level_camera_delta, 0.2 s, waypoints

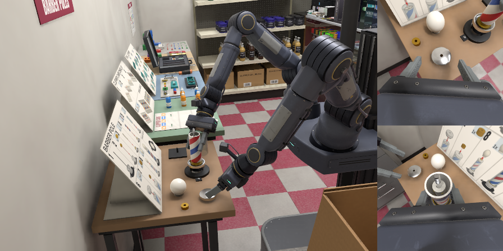R -26 589 1069, -35 68 -64, -87 0 48, 41. L 40 645 887, -60 72 35, 51 0 86, 86. Base. Camera 1504, -3 42 91, 100 8 0

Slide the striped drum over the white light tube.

R500504499500500501492 L500500500 B500500500
